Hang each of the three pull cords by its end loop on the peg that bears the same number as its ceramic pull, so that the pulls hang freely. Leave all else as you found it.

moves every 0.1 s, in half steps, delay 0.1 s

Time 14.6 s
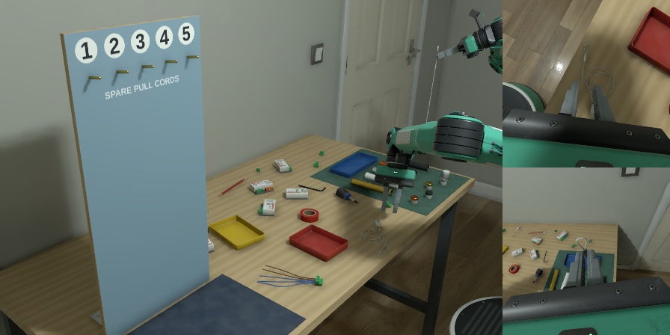C524 R664595710420546538543499590006e750609762 L602687591481587454408500539022e619605530

hold
hold
hold
hold
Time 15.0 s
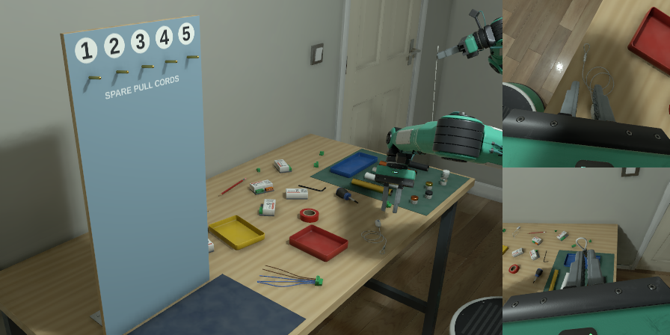C524 R664595710420546538543499590006e750609762 L602687591481587454408500539022e619605530

hold
hold
hold
hold
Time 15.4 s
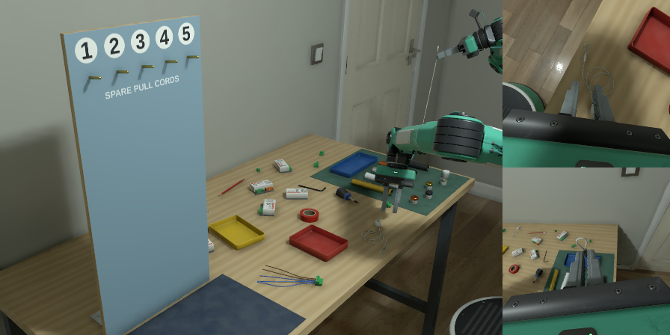C524 R664595710420546538543499590006e750609762 L602687591481587454408500539022e619605530

hold
hold
hold
hold
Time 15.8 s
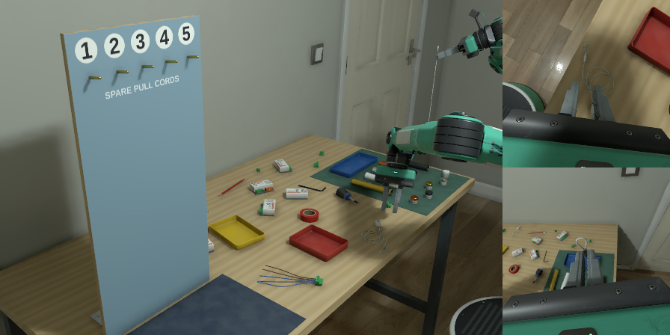C524 R664595710420546538543499590006e750609762 L602687591481587454408500539022e619605530

hold
hold
hold
hold
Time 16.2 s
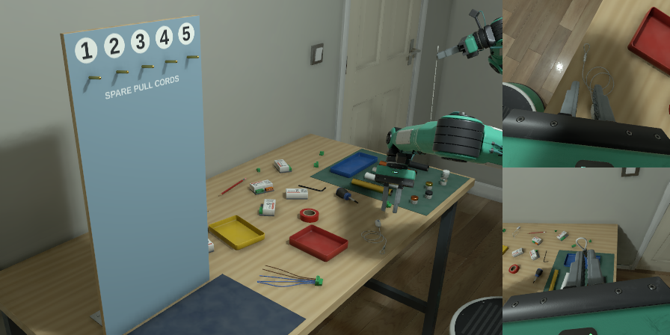C524 R664595710420546538543499590006e750609762 L602687591481587454408500539022e619605530

hold
hold
hold
hold
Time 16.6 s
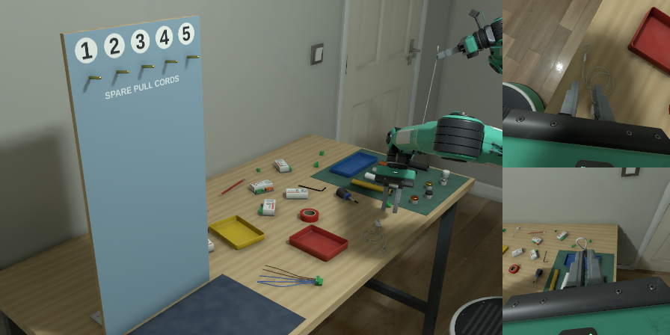C524 R664595710420546538543499590006e750609762 L602687591481587454408500539022e619605530

hold
hold
hold
hold
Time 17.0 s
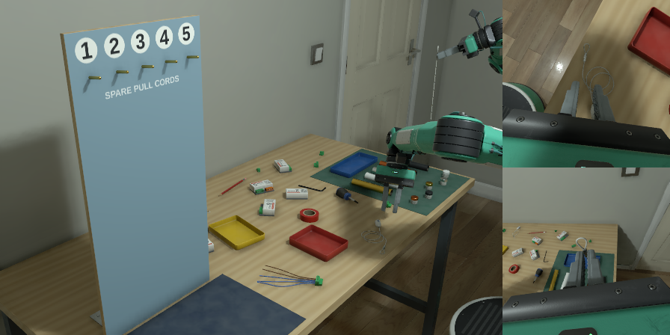C524 R664595710420546538543499590006e750609762 L602687591481587454408500539022e619605530

hold
hold
hold
hold
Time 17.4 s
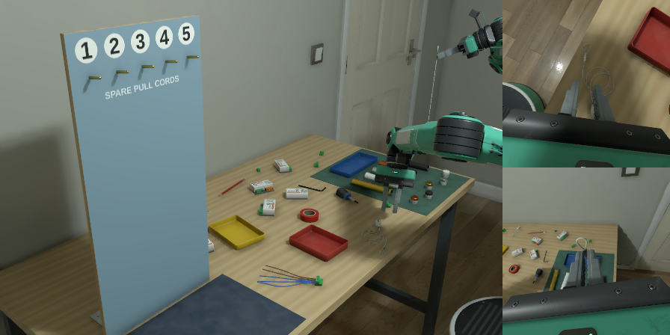C524 R664595710420546538543499590006e750609762 L602687591481587454408500539022e619605530

hold
hold
hold
hold
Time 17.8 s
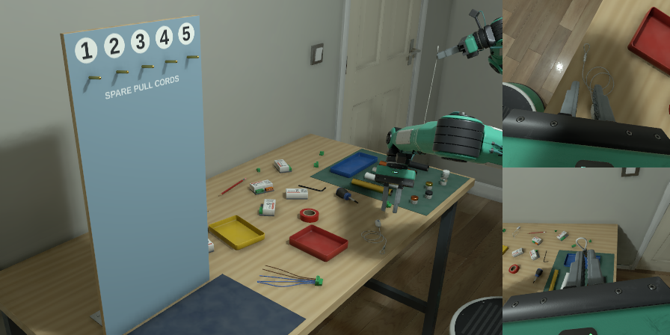C524 R664595710420546538543499590006e750609762 L602687591481587454408500539022e619605530

hold
hold
hold
hold
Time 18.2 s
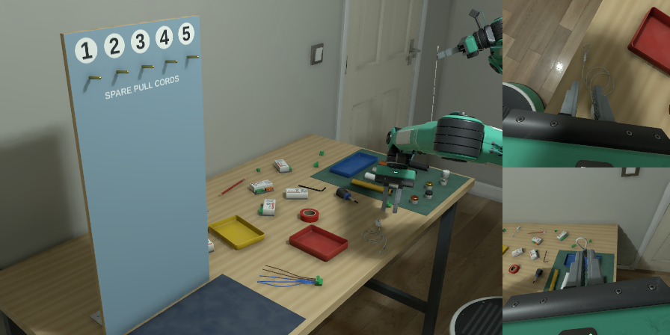C524 R664595710420546538543499590006e750609762 L602687591481587454408500539022e619605530

hold
hold
hold
hold
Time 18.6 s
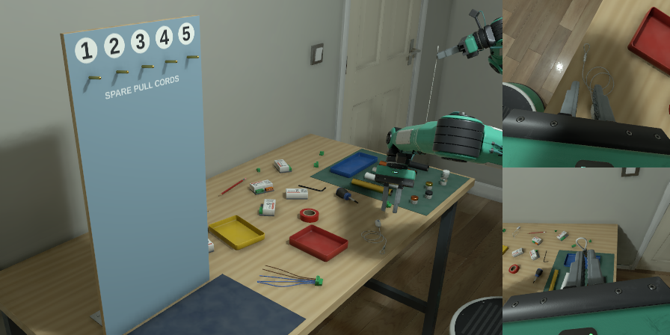C524 R664595710420546538543499590006e750609762 L602687591481587454408500539022e619605530

hold
hold
hold
hold
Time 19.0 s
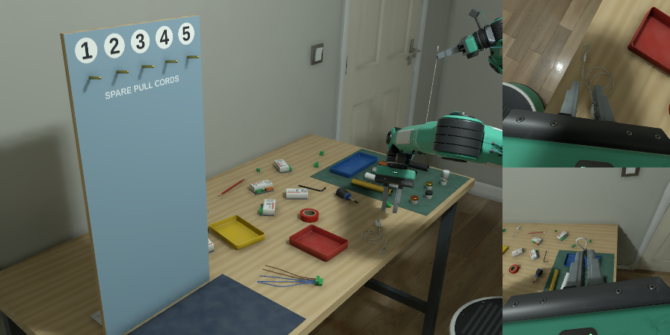C524 R664595710420546538543499590006e750609762 L602687591481587454408500539022e619605530

hold
hold
hold
hold
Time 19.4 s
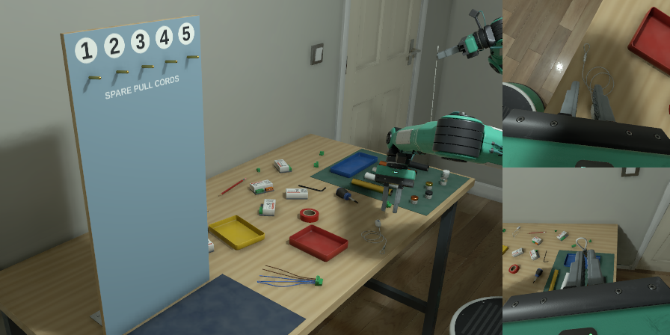C524 R664595710420546538543499590006e750609762 L602687591481587454408500539022e619605530

hold
hold
hold
hold
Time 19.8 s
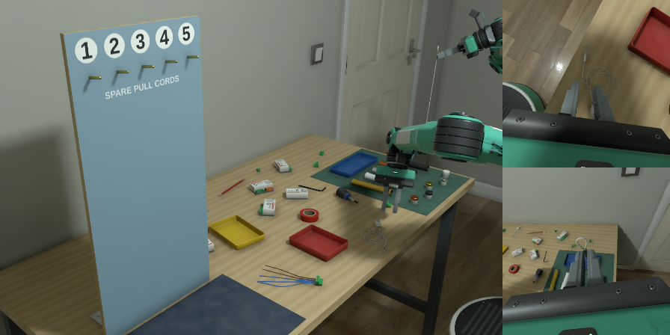C524 R664595710420546538543499590006e750609762 L602687591481587454408500539022e619605530

hold
L500504493
L498512483
L493524470
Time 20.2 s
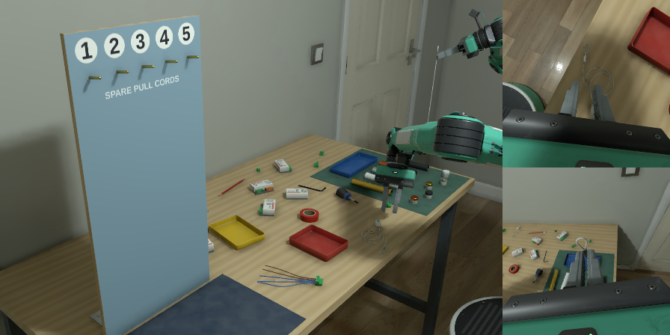C524 R664595710420546538543499590006e750609762 L601688590481586454408500539022e620607528

L489534462
L488540456502500501500
L488540456
L488540456
